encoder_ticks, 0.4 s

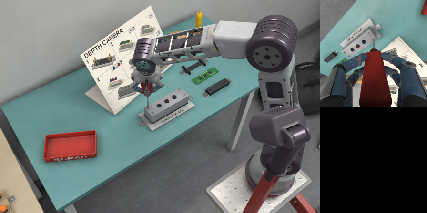R joints -30 14 107 -22 52 -13, 796 199 215, 28 -18 -94, 56 83 1, 31, tips 19 -22 146, 18 26 146, -18 30 146, -18 -21 146. Torso joints 333. Camera 92 653 1150, 50 -36 -79, -59 -81 0
1703,2211,3268,1793,2635,1906,31,19,-22,146,18,26,146,-18,30,146,-18,-21,146,333

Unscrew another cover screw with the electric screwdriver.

1705,2216,3272,1792,2628,1906,17,18,8,131,18,-17,124,-18,-14,125,-17,20,123,333
